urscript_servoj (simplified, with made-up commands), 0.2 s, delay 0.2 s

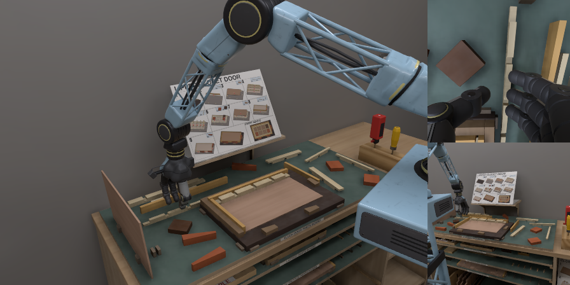R joints -18 59 -9 85 11 34 19, 814 148 935, 5 -1 -100, 96 -27 5, 24, tips 0 -25 175, 30 23 178, 0 22 178, -30 23 178. Torso joints 699. Base. Camera -25 807 1610, 64 -65 -40, -72 -69 -5
servoj([-0.3061, 1.0359, -0.1572, 1.4855, 0.1991, 0.5881, 0.3373])
rq_move(215)
set_thumb([0.000, -0.025, 0.175])
set_index([0.030, 0.023, 0.178])
set_middle([0.000, 0.022, 0.178])
set_ring([-0.030, 0.023, 0.178])
set_torso([0.699])
set_base([0.000, 0.000, 0.0000])

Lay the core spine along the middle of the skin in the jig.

servoj([-0.2969, 1.0759, -0.1557, 1.4192, 0.1989, 0.6063, 0.3376])
rq_move(216)
set_middle([0.000, 0.023, 0.178])
set_base([0.000, 0.000, 0.0001])
